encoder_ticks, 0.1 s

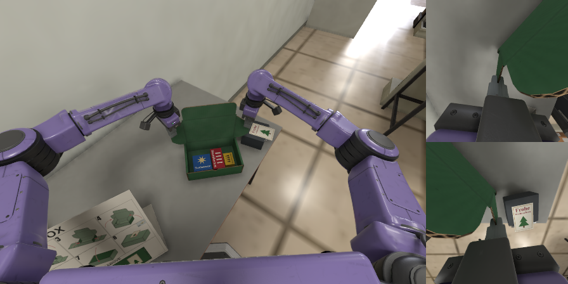R joints 75 31 104 73 -68 -110 13, 604 -175 195, 2 2 -100, 89 -45 1, 2. L joints 87 33 86 82 -63 -99 30, 571 139 196, 3 -1 -100, -78 -63 -1, 2. Torso joints 824. Base. Head -3 54. Camera 122 -4 750, 58 -3 -81, -5 -100 0
2905,2404,3227,2881,1271,798,2192,2,3033,2418,3026,2986,1336,922,2385,2,824,0,0,2048,2016,2667

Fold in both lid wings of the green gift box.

2924,2430,3182,2959,1275,828,2506,0,3065,2413,2981,3034,1336,955,2691,0,823,0,0,2048,2017,2667
